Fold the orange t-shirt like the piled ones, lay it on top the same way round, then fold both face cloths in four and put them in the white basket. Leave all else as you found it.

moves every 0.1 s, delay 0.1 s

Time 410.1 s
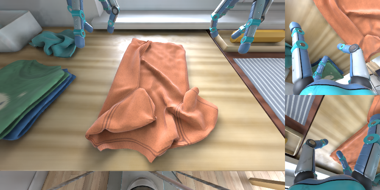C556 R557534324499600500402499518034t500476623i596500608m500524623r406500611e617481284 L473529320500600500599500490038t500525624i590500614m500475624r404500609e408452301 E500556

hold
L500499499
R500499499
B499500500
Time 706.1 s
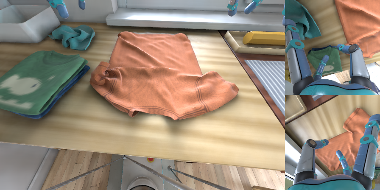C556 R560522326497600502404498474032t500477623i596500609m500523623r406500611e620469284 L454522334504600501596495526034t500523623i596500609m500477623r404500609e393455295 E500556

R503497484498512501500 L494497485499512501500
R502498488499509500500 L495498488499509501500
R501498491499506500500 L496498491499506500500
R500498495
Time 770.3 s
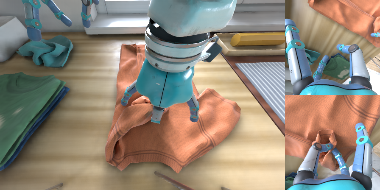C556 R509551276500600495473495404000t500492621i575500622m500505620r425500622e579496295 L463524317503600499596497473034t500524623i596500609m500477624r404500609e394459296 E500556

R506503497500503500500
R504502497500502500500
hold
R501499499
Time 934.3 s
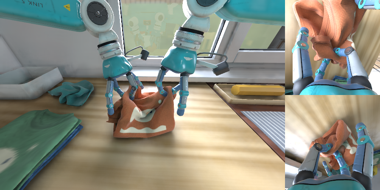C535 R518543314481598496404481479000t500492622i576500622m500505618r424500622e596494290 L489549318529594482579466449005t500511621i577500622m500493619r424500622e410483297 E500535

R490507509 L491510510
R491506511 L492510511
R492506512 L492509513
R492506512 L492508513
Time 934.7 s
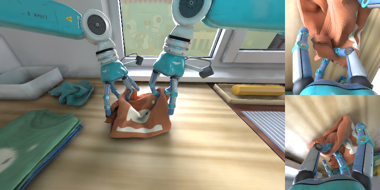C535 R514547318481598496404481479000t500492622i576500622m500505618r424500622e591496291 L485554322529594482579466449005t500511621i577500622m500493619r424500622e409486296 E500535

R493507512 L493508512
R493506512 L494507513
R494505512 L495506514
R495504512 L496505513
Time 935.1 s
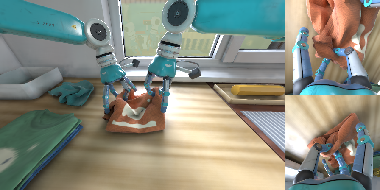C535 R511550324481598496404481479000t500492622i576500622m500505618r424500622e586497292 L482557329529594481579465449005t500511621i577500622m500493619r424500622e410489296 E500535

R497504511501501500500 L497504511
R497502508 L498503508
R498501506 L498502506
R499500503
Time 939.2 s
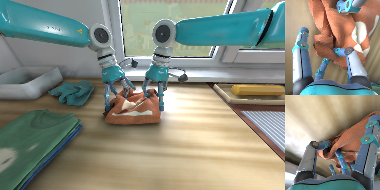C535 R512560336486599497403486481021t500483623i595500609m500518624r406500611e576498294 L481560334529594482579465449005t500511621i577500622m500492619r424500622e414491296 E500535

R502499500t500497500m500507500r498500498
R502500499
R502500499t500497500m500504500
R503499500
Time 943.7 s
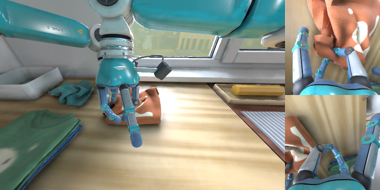C535 R488545292499595470409487462000t500494623i597500608m500507623r404500609e559496294 L481560334529594482579466449005t500511621i577500622m500492619r424500622e414491296 E500535

R497510499t500513492i497500503m500481488r505500504
R498506500t500507496i494500505m500489494
R499501500t500504498i494500505m500494497r505500504
R500499499500500500500t500503498m500495497r505500504
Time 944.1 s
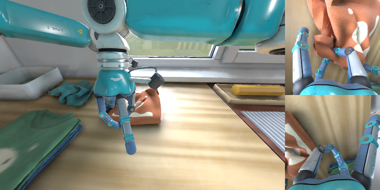C535 R486549292499595469409487461000t500496623i594500611m500505623r407500611e557498293 L481560334529594482579465449005t500511621i577500622m500492619r424500622e414491296 E500535

Rt500503498i497500502m500495497r505500504
Rr504500503
Rt500503498r502500501
Ri498500501
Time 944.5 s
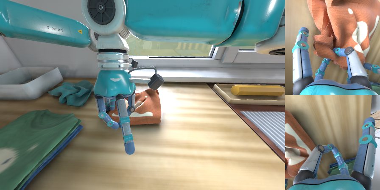C535 R486549292499595469409487461000t500496623i589500615m500505623r413500616e557498293 L481560334529594482579465449005t500511621i577500622m500492619r424500622e414491296 E500535

hold
Rt500503498i498500501
Rm500496497
hold
hold
Rm500496498
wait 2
R500499499t500502499
R499501498
R498503496
R497503495
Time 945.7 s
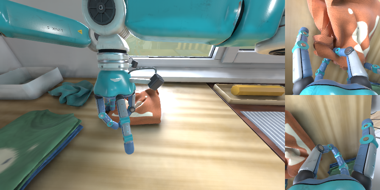C535 R486550292499595469409487461000t500495623i586500616m500506623r413500616e557498293 L481560334529594482579465449005t500511621i577500622m500492619r424500622e414491296 E500535

R498503496
R499503498
R500504499
R500504499
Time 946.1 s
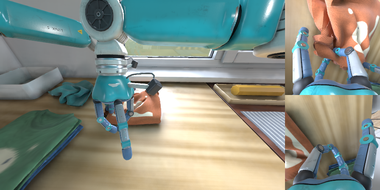C535 R485552291499595469409487461000t500495623i586500616m500506623r413500616e556499292 L481560334529594482579465449005t500511621i577500622m500492619r424500622e414491296 E500535

R500503499t500505497i501500500m500492496
R500503499t500509495i498500502m500487492r503500502
R500503499i494500503m500487492r506500503
R500503500t500509495i495500503r506500503
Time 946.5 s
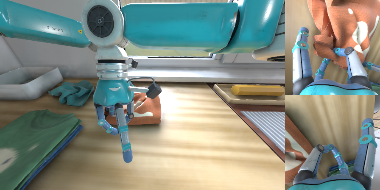C535 R485554291499595469409487461000t500496622i587500616m500505622r414500616e556500292 L481560334529594482579465449005t500511621i577500622m500492619r424500622e414491296 E500535

R500503500i496500502m500487492r506500503
R500503499i495500503
R500503499t500509495m500486492r503500502
R500504499i496500502r503500502
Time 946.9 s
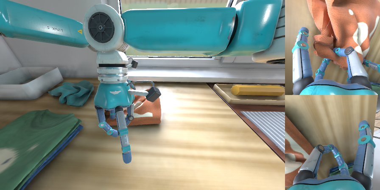C535 R485556291499595469409487461000t500496622i580500620m500505622r420500619e556501292 L481560334529594482579465449005t500511621i577500622m500492619r424500622e414491296 E500535

R500504499r504500502
R500503499m500486492
R500503499i499500500
R500504499i499500500
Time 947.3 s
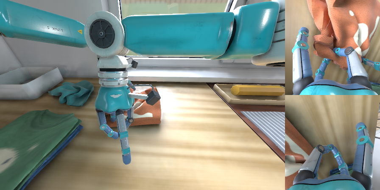C535 R485558291499595470409487461000t500496623i576500622m500505623r423500621e556502291 L481560334529594482579465449005t500511621i577500622m500492619r424500622e414491296 E500535

R500503499
R500498499500500500500
hold
hold
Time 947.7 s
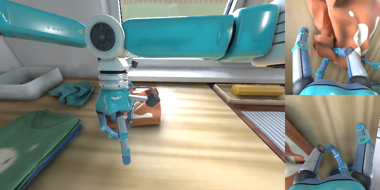C535 R485558291499596470409487461000t500496623i575500622m500505623r423500621e556503291 L481560334529594482579466449005t500511621i577500622m500492619r424500622e414491296 E500535

hold
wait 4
R500500499499500500500 L500497499
L500495499
L500495501
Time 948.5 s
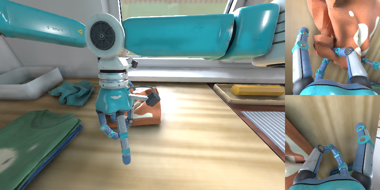C535 R485558291499595470409487461000t500496623i575500622m500505623r423500621e556503291 L481560334529594482579466449005t500511621i577500622m500492619r424500622e414491296 E500535

L500497502
L500499503
L500499503
L500498503
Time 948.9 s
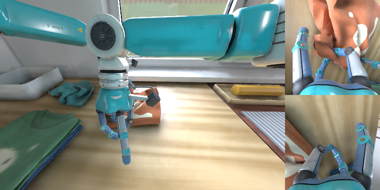C535 R485558291499595470409486461000t500496623i575500622m500505623r423500621e556503291 L481559335529594481579465449005t500511621i577500622m500493619r424500622e414490297 E500535

L500498503
L500498503
L499498504
L499498504
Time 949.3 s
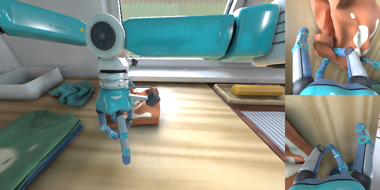C535 R485558291499595470409486461000t500496623i575500622m500505623r423500621e556503291 L481559336529594481579465449005t500511621i577500622m500493619r424500622e415490297 E500535

L500499503
L500499503
L500498503
L500498503
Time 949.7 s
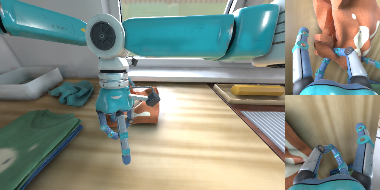C535 R485558291499595470409487461000t500496623i575500622m500505623r422500620e556503291 L480559338529594481579465449005t500511621i577500622m500493619r424500622e416490297 E500535

L500499503
L500499504
L499498504
L499498503
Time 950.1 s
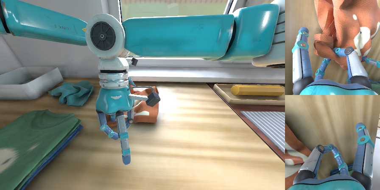C535 R485558291499595470409487461000t500496623i575500622m500505623r422500620e556503291 L480559339529594481579465449005t500511621i577500622m500493619r424500622e418491297 E500535

L500498502
L500499503
L500499503
L500499503
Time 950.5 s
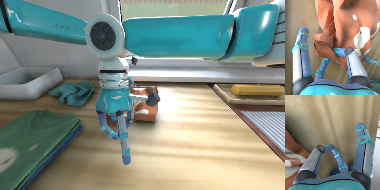C535 R485558291499595470409487461000t500496623i575500622m500505623r422500620e556503291 L480559341529594482579465449005t500511621i577500622m500493619r424500622e419491297 E500535

L500498503
L500498502
L500499502
hold
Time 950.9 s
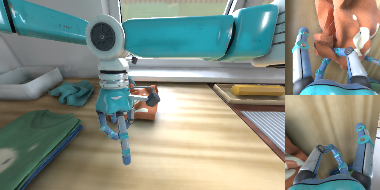C535 R485559291499595469409486461000t500496623i575500622m500505623r424500622e556503291 L480559342529594481579465449005t500511621i577500622m500493619r424500622e421491298 E500535

L500499500
hold
hold
R500493499t500508496i498500501m500489494r502500501
R501487497t500503498i499500501m500495497r501500501
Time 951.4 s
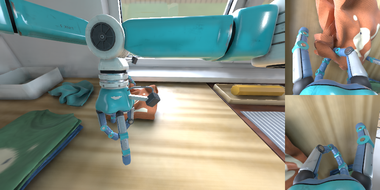C535 R485559291499595469409486461000t500496623i575500622m500505623r425500622e556503291 L480559343529594481579465449005t500511621i577500622m500493619r424500622e421491298 E500535

R502481497t500500499i505500498m500498498r495500498
R503479498t500497499i514500493m500502499r488500494
R504479499501501500500t500491500i515500491m500509500r484500490
R507482501502502501500t500494500i512500492m500506500r486500490
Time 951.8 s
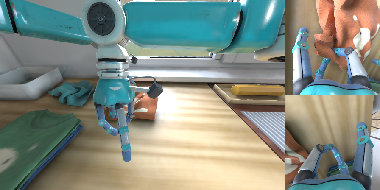C535 R485552290499595469409486462000t500494623i580500620m500506623r420500620e557500292 L480559343529594481579465449005t500511621i577500622m500493619r424500622e421491298 E500535

R512484505503503502500t500492501i506500495m500509501r489500492
R517486510504503503500i506500496
R522488515504504503500t500495500m500506500r496500497
R524490518504504502500t500496500m500504500
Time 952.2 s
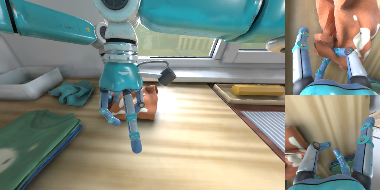C535 R490545293495596474408486464015t500485623i590500614m500514623r405500610e564497294 L480559343529594481579465449005t500511621i577500622m500493619r424500622e421491298 E500535

R526491521505504502500t500496500i504500496m500504500
R525492523505504503500t500496500m500504500
R523493524504504503500t500497500i503500498m500504500
R521495524504503502500t500497500m500504500
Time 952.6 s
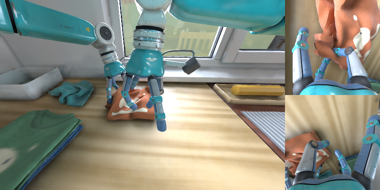C535 R501541302490598481406484469025t500480623i595500610m500519623r404500608e577495295 L480559343529594481579465449005t500511621i577500622m500493619r424500622e421491298 E500535

R517497524504503502500t500497500m500504500
R513499523504503503500t500496500m500504500
R511501523504502503500
R510502524504502503500t500497500m500503500
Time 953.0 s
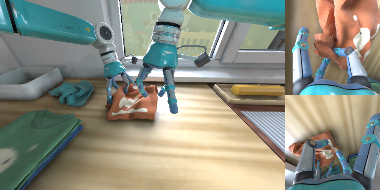C535 R509541312485598487405482473033t500476623i597500608m500523623r404500608e584494294 L480559343529594481579465449005t500511621i577500622m500493619r424500622e421491298 E500535

R509504525504502503500
R509505525504502503500t500497500m500503500
R508507526504502503500t500498500
R507509526504502503500t500498500m500503500
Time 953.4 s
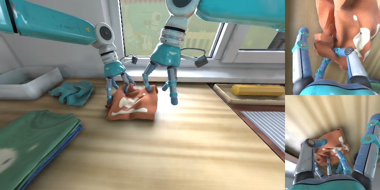C535 R513543324481598493406480474039t500473623i596500608m500526623r404500608e587494293 L480559343529594481579465449005t500511621i577500622m500493619r424500622e421491298 E500535

R505509524504502503500
R503508521504502503500t500498500
R502506516t500499500
R501504511502501501500m500501500
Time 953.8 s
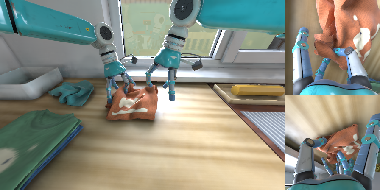C535 R516547334476597499406477476044t500471623i596500608m500529623r404500608e587496292 L480559343529594481579465449005t500511621i577500622m500492619r424500622e421491298 E500535

R500501506
hold
hold
hold
R500500500499501501500
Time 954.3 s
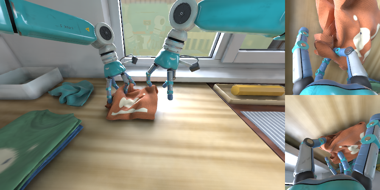C535 R516548338475597501406476476046t500470623i596500608m500530623r404500608e586496293 L480559343529594481579465449005t500511621i577500622m500492619r424500622e421491298 E500535

R499502502499501502500t500501500m500499500
R498504502498502503500
R498506502497503503500
R499508504497504504500
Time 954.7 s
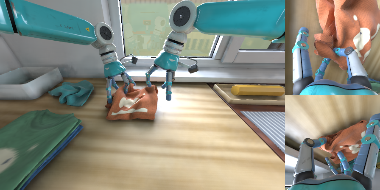C535 R515550339472596499406473479044t500471623i596500608m500529623r404500608e586497292 L480559343529594481579465449005t500511621i577500622m500492619r424500622e421491298 E500535

R498508505497504505500t500501500
R498507504497503505500t500504499i499500501m500494499r501500501
R498506503497503504500t500501500i499500500m500500501r500500499
R499505503498503503500t500499500m500500501
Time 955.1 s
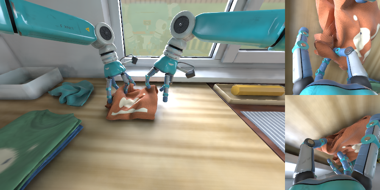C535 R514554341466594496407465485039t500474623i596500609m500527623r404500609e584500291 L480559343529594481579465449005t500511621i577500622m500492619r424500622e421491298 E500535

R499503502499502502500i501500499m500502500
R499501500i502500498r498500498
Ri502500498r498500498
Ri503500497r498500498
hold
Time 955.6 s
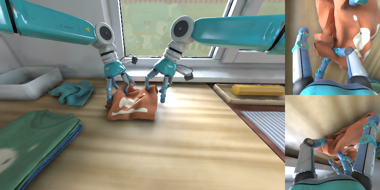C535 R514556342463593496408463488043t500472623i593500611m500528623r407500611e583502291 L480559343529594481579465449005t500511621i577500622m500492619r424500622e421491298 E500535

Rt500502500i503500497m500498500r497500497
R499498499t500505498i502500498m500493498r497500497
Rt500503500i503500497m500498500r496500497
R498497499t500503499i503500497m500496499
R498497499t500509497i501500499m500486495r499500499
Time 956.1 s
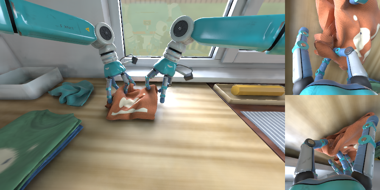C535 R514556342463593496408463488036t500475622i593500611m500525622r407500611e583502291 L480559343529594481579465449005t500511621i577500622m500492619r424500622e421491298 E500535

R498497499t500517492i498500501m500476488r502500502
R498498499t500517492i496500503m500476487r505500504
R498498499t500512495i496500503m500484492r505500504
R498498499t500507498i497500502m500492497r505500504
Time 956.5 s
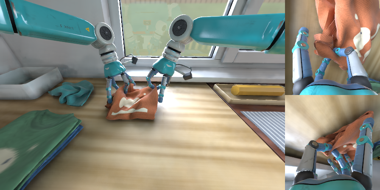C535 R513555341463593496408463488001t500490616i588500616m500505613r410500614e582502291 L480559343529594481579465449005t500511621i577500622m500492619r424500622e421491298 E500535

R498498499t500507497m500491496r504500503
R498498499t500510496m500489495r503500502
R498497499t500510497i501500499m500491497
Rt500508498m500494499r501500501
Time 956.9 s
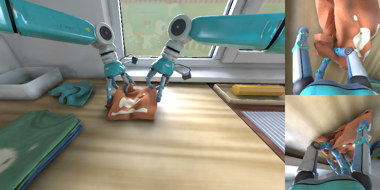C535 R512555341463593496408463488001t500490619i583500619m500504616r415500617e582501291 L480559343529594481579465449005t500511621i577500622m500492619r424500622e421491298 E500535

R498498499t500506498m500496500r502500501
R498498499t500506498i504500498m500497500
R498498499t500504498m500499501r498500499
R498498499t500499501i508500495m500504503r492500494
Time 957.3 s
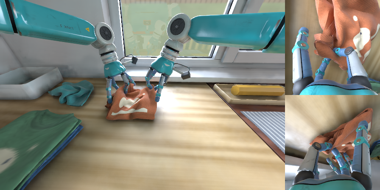C535 R511554341463593496408463488001t500491621i582500619m500506619r419500620e581501292 L480559343529594481579465449005t500511621i577500622m500492619r424500622e421491298 E500535

Rt500505498i512500491m500498499r486500489
Rt500512494i508500494m500488492r490500493
Rt500518489i502500499m500479485r496500497
Ri496500503r501500501
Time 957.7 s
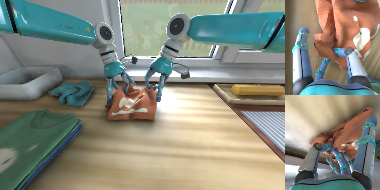C535 R511554341463593496408463488001t500493621i592500612m500507620r410500614e581501292 L480559343529594481579465449005t500511621i577500622m500492619r424500622e421491298 E500535

Ri495500504r504500503
Ri495500504r505500503
Ri496500503
Rr503500502
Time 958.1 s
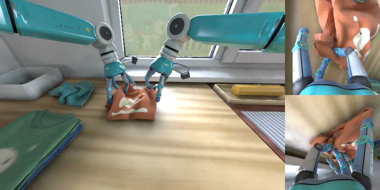C535 R511554341463593496408463488000t500493621i587500616m500507620r414500617e581501292 L480559343529594481579465449005t500511621i577500622m500492619r424500622e421491298 E500535

Rr505500503
Rr506500503
R500498499r504500502
Rr503500502
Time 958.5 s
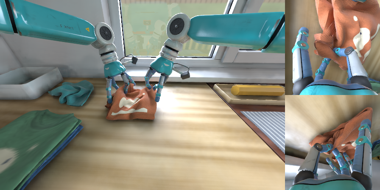C535 R511554341463593496408463488000t500493621i585500618m500507620r420500620e581501292 L480559343529594481579465449005t500511621i577500622m500492619r424500622e421491298 E500535

Rr504500502
Rr503500501
Rr501500500
Rr501500500
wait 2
R500497498501500500500 L500498499501500500500
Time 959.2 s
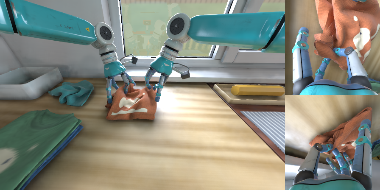C535 R511554341463593496408463488000t500493621i585500618m500507620r424500622e581501292 L480559343529594481579465449005t500511621i577500622m500492619r424500622e421491298 E500535

R499496497503499500500r501500500 L500497499
R499495497506499499500e507496501 L500497499502500500500
R499493497508499498500 L500497499503500500500
R499491496509498498500 L500497498503500500500
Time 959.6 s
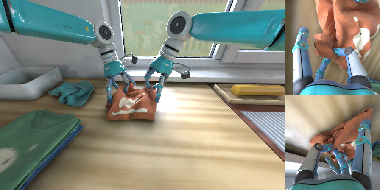C535 R510553341464593501408465485000t500493621i585500618m500507620r425500622e583500292 L480559343529594484579467448005t500511621i577500622m500492619r424500622e420490298 E500535

R498491495510498498500 L500496498503500500500
R498491494510498497500 L500496498503500500500
R499492494510498497500 L500496498504500500500
R499493494511498497500 L500496498504500500500
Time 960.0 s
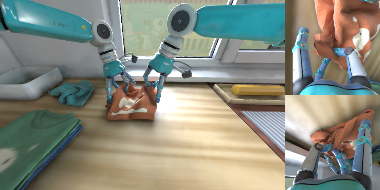C535 R510550339468594514407472478000t500493621i585500618m500507620r425500622e587499291 L480558343529595488579469447005t500511621i577500622m500492619r424500622e417489297 E500535

R498493494511498497500 L500496498503500500500
R498493494511498498500 L500496498503500500500
R499494494511499498500 L500496497504500500500
R499495493510499498500 L500496497504500500500
